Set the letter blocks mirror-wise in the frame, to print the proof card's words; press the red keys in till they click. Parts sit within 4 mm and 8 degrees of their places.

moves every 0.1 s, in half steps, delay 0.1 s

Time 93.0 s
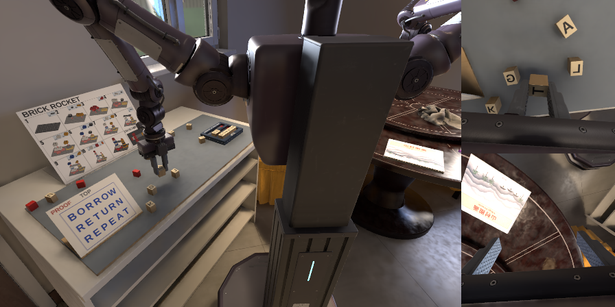C532 R661575483500600500400500497110e661488409 L440624428499600498567502574025e429494385

L540502596506446497500
L541500595504446496500
L543500596504448496500
L541500592506450497500
L535498578506458497500
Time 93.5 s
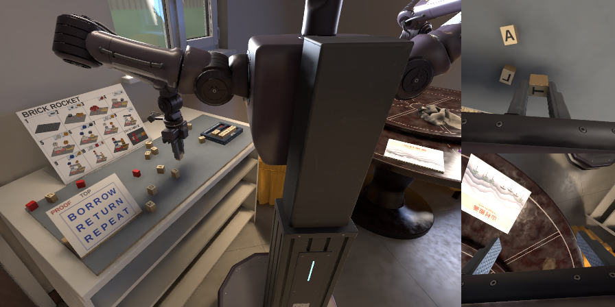C532 R661575483500600500400500497110e661488409 L450624452502600502528497596025e419514393

L530498561503466497500
L527500552501468496500e503624534
L524500547501472499500e509580542
L523498542501478499500e510534549
L523498540501478499500e507514544
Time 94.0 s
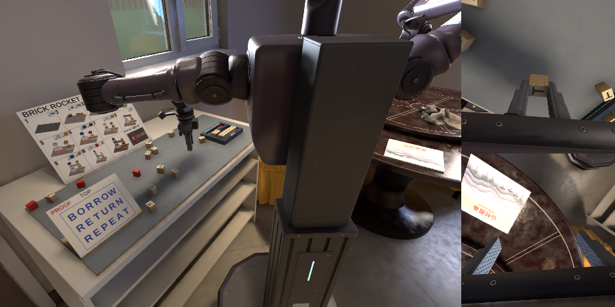C532 R661575483500600500400500497110e661488409 L458624469504600505497495600025e417545402

L520498540503478497500e510510544
L521498544503476497500e510510544
L533498561501466496500e520512568
L543498582500454494500e528514585
L550498592501450493500e537512590
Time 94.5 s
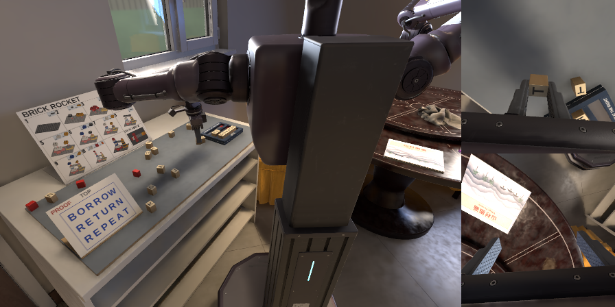C532 R661575483500600500400500497110e661488409 L466624483505600507469495595025e420548416

L552498592501450493500e541504586
L552498589501448493500e548494588
L552498589501448493500e552488583
L551498585500454494500e555478578
L545498576500462494500e555474569
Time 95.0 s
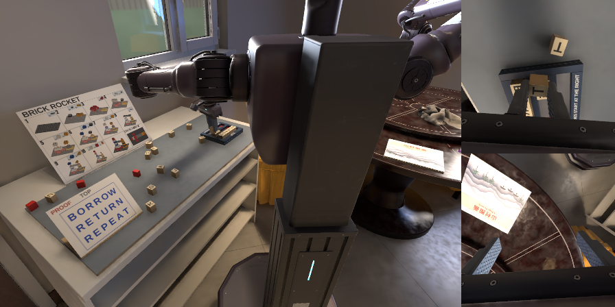C532 R662575483500600500400500497110e661487409 L481624511508599510425499566025e435547444

L534502557501474496500e544480549
L520508534500484497500e533490532
L507506513
L500502500500498500500
hold
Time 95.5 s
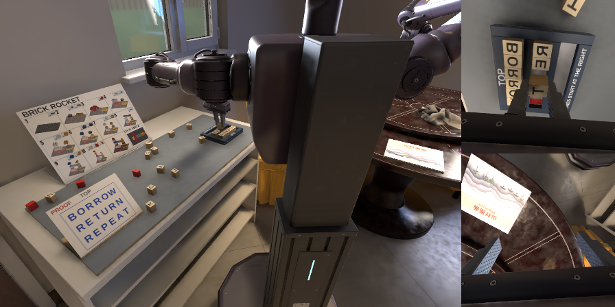C532 R662575483500600500400500497110e661487409 L487625521508599511417500555025e442544452

hold
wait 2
L499506496
L497514494
L497518497
L499518499503502500500
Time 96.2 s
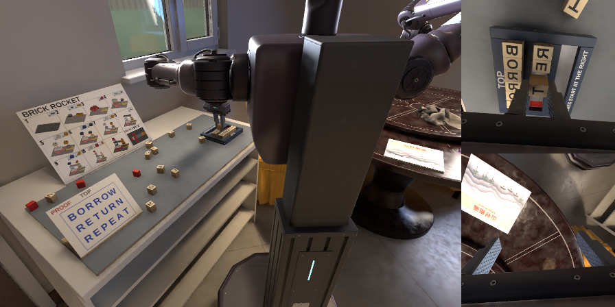C532 R662575483500600500400500497110e661487409 L487627520508599511417500555025e442545452

L499514496
L497508497
hold
L496502499
L496506496
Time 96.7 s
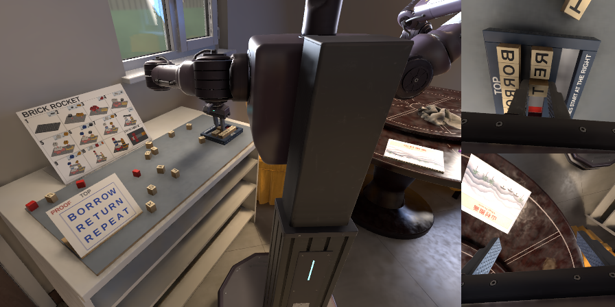C532 R662575483500600500400500497110e661487409 L486631520508599512417500556025e442546451

L497510494
L499510493
L499508493
L499506496
hold
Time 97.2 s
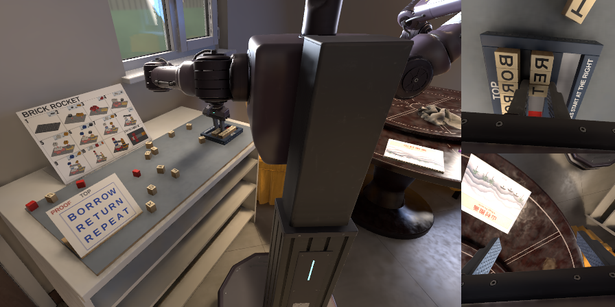C532 R662575483500600500400500497110e661487409 L486633519508599512417500556025e442547451

hold
L499500496500500500510
L499500496500500500506
hold
hold
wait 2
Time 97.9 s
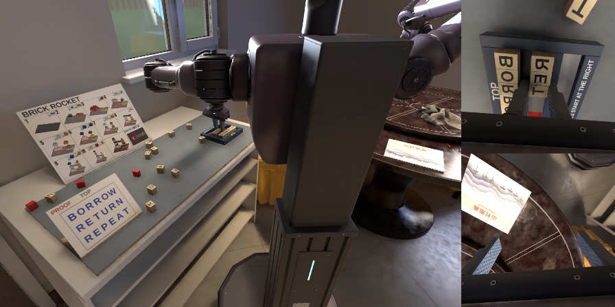C532 R662575483500600500400500497110e661487409 L486633519508599512417500556034e441547450

L499496499
L500482500
L499468499
L494468494
L484478487500498500507
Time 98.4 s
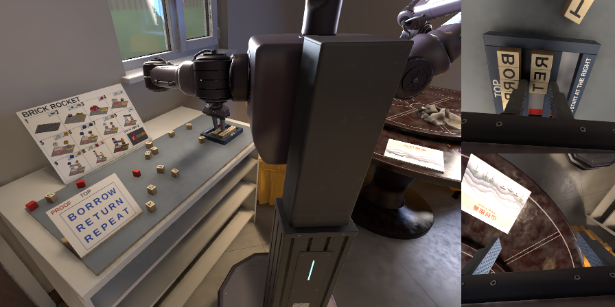C532 R662575483500600500400500497110e661487409 L486630519508599512417500556031e441546450

L465488470
L443496452497498500500
L426500438
L418500432500498500500
L416498431499496501500
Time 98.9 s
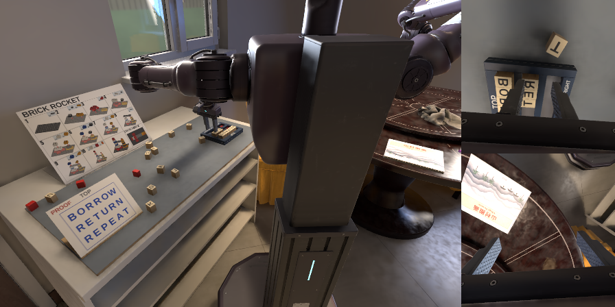C532 R662575483500600500400500497110e661487409 L474627510507599511416500554038e432544440

L418498429497496500500
L418500429497496500500
L418500429497494500500
L419500431497494500500
L418500429497494503500
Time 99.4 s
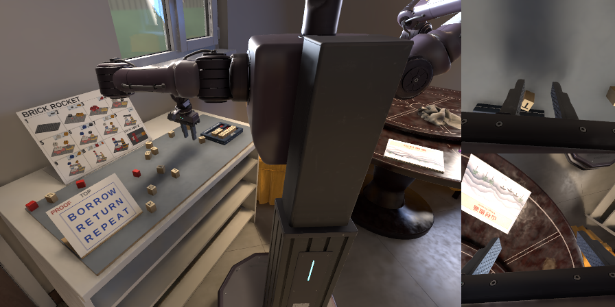C532 R661575483500600500400500497110e661487409 L449627489507599510414501550038e418540413

L418500429496492501500
L418498429497492500500
L418498432499492501500
L418498429496490501500
L418498429496490501500e500488446
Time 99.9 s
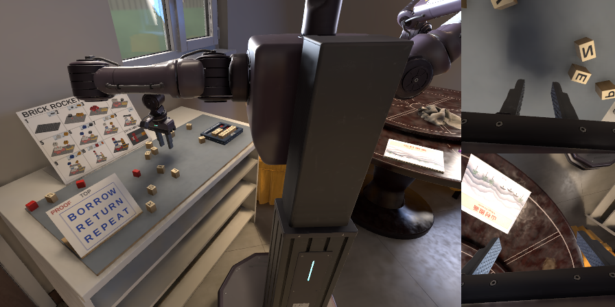C532 R661575483500600500400500497110e661487409 L426627470505600508410501544038e416534393

L419500431496490501500e503490449
L419500431497490503500e504494450
L418498429497490503500e507490453
L418498429497490500500
L418500429496490501500
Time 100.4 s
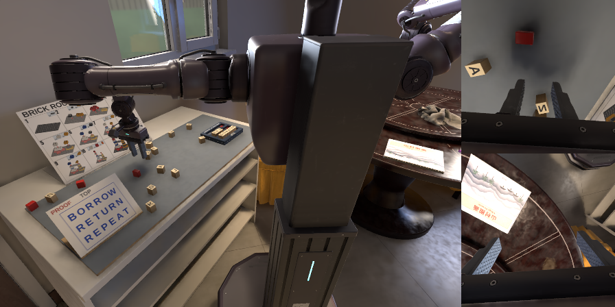C532 R661575483500600500400500497110e661488409 L403627450503600505406501535038e418532379

L419498431497492503500
L419498431497494503500
L418498429497494503500
L419498431499494501500
L419498431499494501500
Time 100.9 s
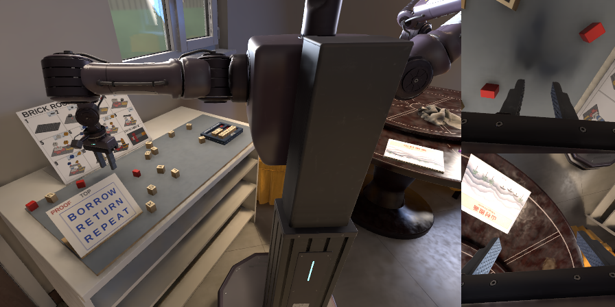C532 R661575483500600500400500497110e661488409 L380627431502600502404501528038e419529375

L419498431499494501500
L421500429497496503500
L421500432497496503500
L422500434
L429504438
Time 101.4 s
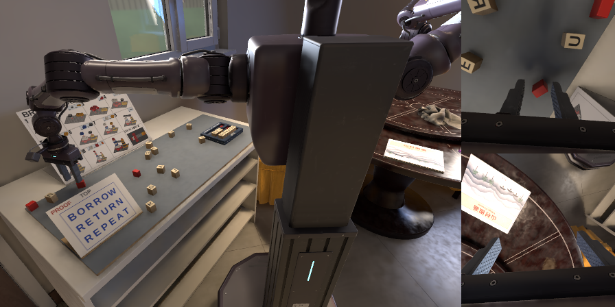C532 R661575483500600500400500497110e661488409 L359628414501600501403501524038e418529379

L448510453
L467514470500498503500
L486508486
L497500494
hold
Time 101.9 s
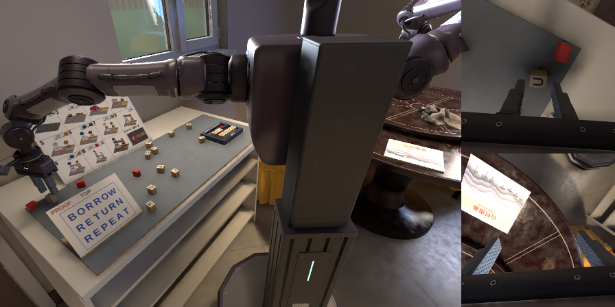C532 R661575483500600500400500497110e661488409 L347631404500600501403500523038e417534388

hold
hold
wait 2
L503496500
hold
hold
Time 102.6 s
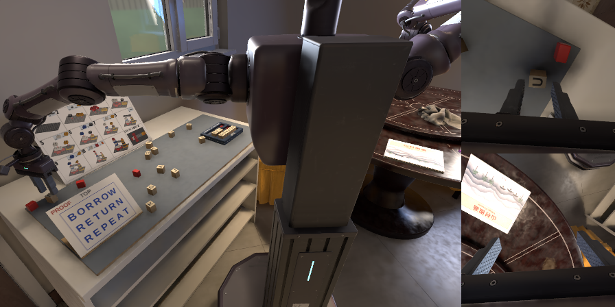C532 R661575483500600500400500497110e661488409 L347630404500600500403500523038e417534388

hold
L503512497
L503524494499502499500
L503524497
L501518499
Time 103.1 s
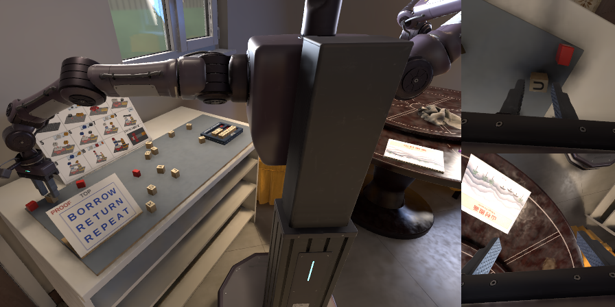C532 R661575483500600500400500497110e661488409 L347634403501600500403501524038e416535390

hold
L503500497
hold
L501498499500500500462
L501498499
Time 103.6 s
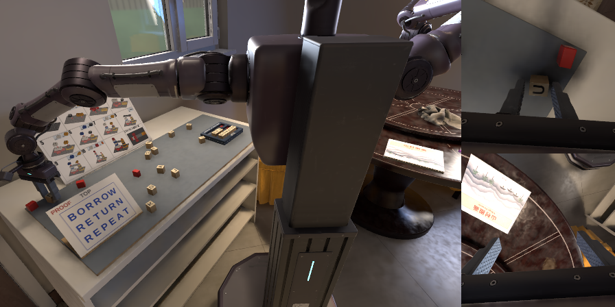C532 R661575483500600500400500497110e661488409 L347636403501600500403501524038e416535390

hold
hold
hold
hold
hold
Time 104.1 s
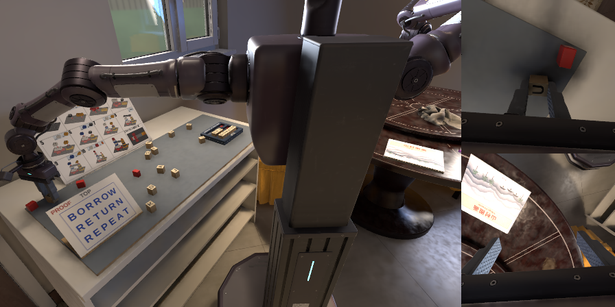C532 R661575483500600500400500497110e661488409 L347636403501600500403501524025e416536391

hold
L501480499
L503462500
L506448500
L511444506
L528460520500502500500e504486467
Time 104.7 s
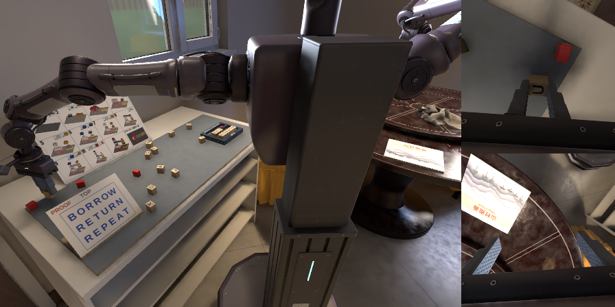C532 R661575483500600500400500497110e661488409 L347629404500600500403501524025e417533388

L548482537
L565494554
L576498562500502500500
L584498566
L584498566500504500500
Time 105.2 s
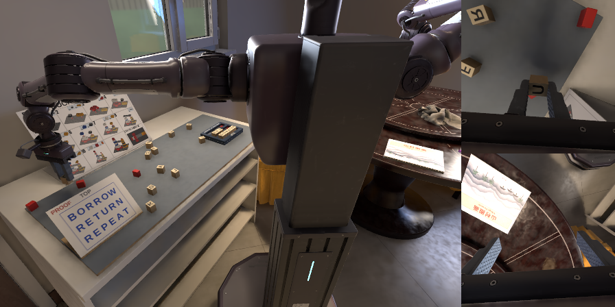C532 R661575483500600500400500497110e661487410 L361624415500600499403500525025e419529377

L584498566501504499500
L582498568501504499500
L581500566500506500500
L581500566500506500500
L582498568501506499500e493516524
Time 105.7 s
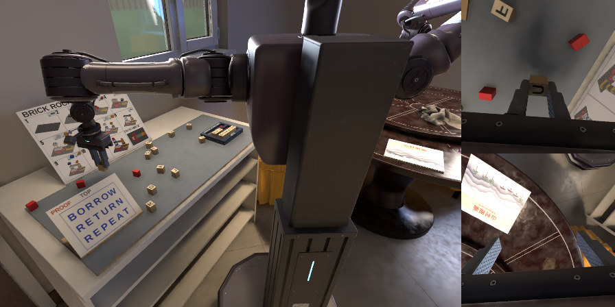C532 R661575483500600500400500497110e661487410 L385624436500600499404500530025e419529377

L584498566501508499500
L582498565500508500500
L581498566500508500500
L581498566501508499500
L581500566500510500500
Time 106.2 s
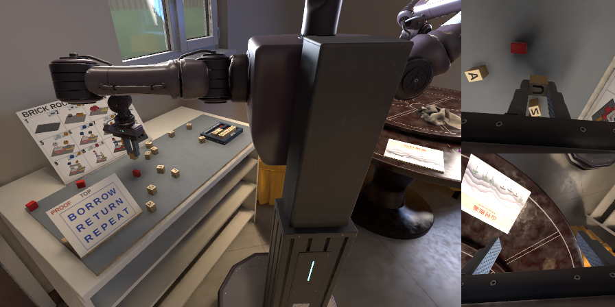C532 R661575483500600500400500497110e661488409 L408624455500600500407500536025e417533387

L581498566500510500500
L581498566500510500500
L581498566501508499500
L582500565501508499500
L581498566500508500500
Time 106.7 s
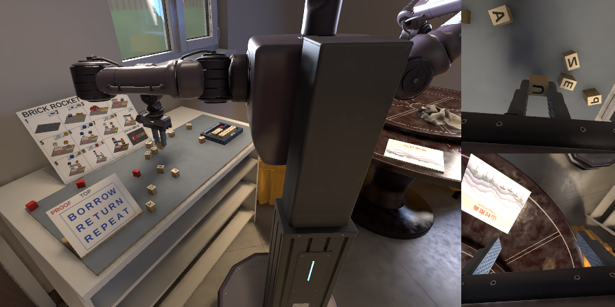C532 R661575483500600500400500497110e661488409 L428624472500600500410500544025e417537402

L581498566500508500500e520512588
L582500565500508500500e527500592
L581498566500508500500e533488589
L581498566500506500500e541482592
Re499500504 L581498566501504499500e548472590
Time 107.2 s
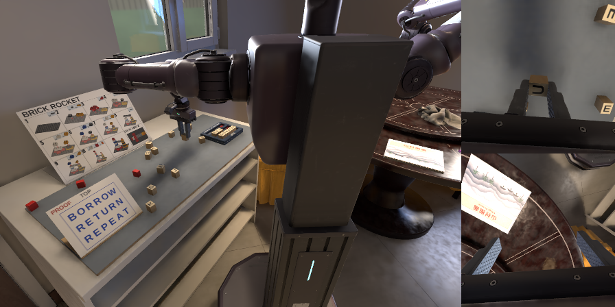C532 R661575483500600500400500497110e661487409 L451624491500600499414501551025e423539426

Re497500506 L581498566501504499500e558466589
L579498565500504500500e565462585
L579498565500504500500e578466583
L578496566503504500500e578480572
L575498564
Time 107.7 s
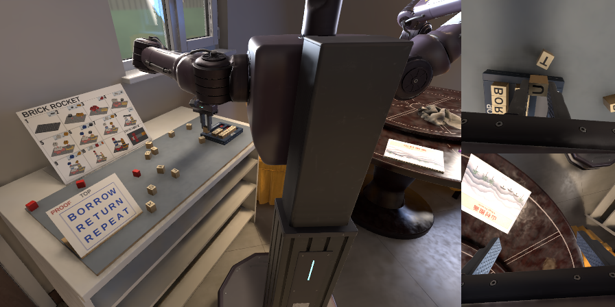C532 R662575483500600500400500497110e661487409 L473624510500600499416501554025e439530450

L569502555500502500500
L552506541
L530508524
L511506508
hold
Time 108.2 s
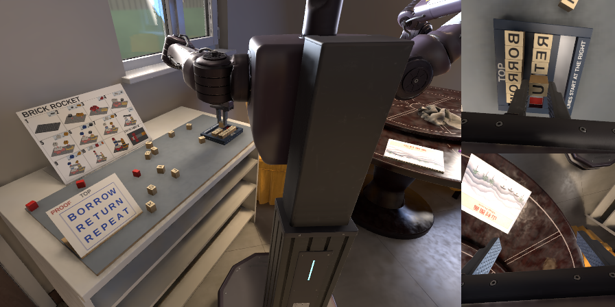C532 R662575483500600500400500497110e661487409 L490625524500600499417500555025e457531462

hold
L499498499
L499500499
L497508500
L494516500
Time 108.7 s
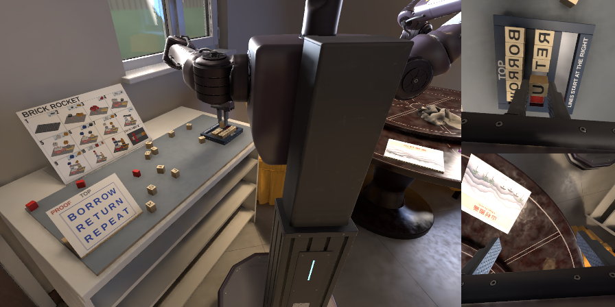C532 R662575483500600500400500497110e661487409 L490626524500600499417500555025e458532463

L496520499
L497518497
L499514496
L497508497
L496504499
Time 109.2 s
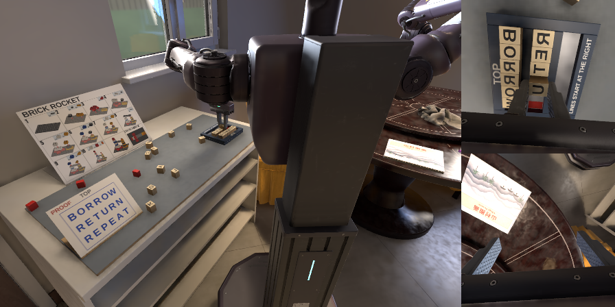C532 R662575483500600500400500497110e661487409 L489630525500600499417500555025e458534463

L496502499
L496504496
L494510494501500501500
L496512493
L497510494
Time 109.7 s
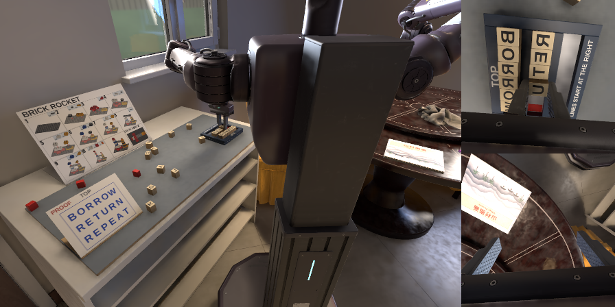C532 R662575483500600500400500497110e661487409 L489632524500600500417500555025e458535463

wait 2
L497500497
hold
L497500497500500500510
L499500499500500500506
hold
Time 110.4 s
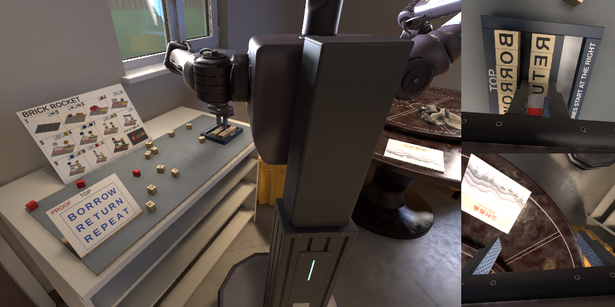C532 R662575483500600500400500497110e661487409 L489633524500600500417500555025e458535463

hold
hold
hold
L499488496
L499472496
